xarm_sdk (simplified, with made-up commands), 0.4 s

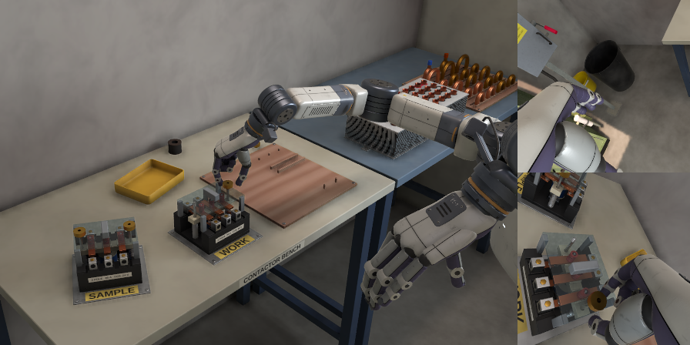R 667 -368 115, 0 0 -100, 99 -16 0, 13, tips 15 29 123, 15 70 126, 6 43 74, -10 40 65, -21 39 59. L 529 339 388, 0 0 -100, -100 0 0, 96, tips 15 12 123, 21 -106 124, 4 -106 125, -13 -107 122, -28 -104 102. Base. Camera 836 895 904, -16 -84 -51, -99 17 3
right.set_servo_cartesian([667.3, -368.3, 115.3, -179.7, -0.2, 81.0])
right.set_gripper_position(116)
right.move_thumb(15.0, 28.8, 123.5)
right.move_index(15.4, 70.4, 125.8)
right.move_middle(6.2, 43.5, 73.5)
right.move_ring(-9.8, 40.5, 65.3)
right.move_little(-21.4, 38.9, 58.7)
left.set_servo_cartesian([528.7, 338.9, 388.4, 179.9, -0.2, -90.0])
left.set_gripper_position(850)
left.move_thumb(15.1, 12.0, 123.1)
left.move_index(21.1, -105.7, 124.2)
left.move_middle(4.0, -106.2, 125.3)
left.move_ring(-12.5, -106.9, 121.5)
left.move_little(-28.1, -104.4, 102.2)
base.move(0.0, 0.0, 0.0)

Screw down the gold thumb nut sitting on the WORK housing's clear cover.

right.set_servo_cartesian([682.3, -381.6, 114.5, -179.6, -0.3, 80.8])
right.set_gripper_position(5)
right.move_thumb(15.8, 38.4, 121.6)
right.move_index(16.9, 53.6, 122.2)
right.move_middle(6.1, 43.4, 68.0)
right.move_ring(-9.7, 40.4, 60.1)
right.move_little(-20.2, 40.0, 54.7)
left.set_servo_cartesian([526.6, 336.8, 390.0, 180.0, 0.0, -90.0])
base.move(0.1, -0.1, -0.1)
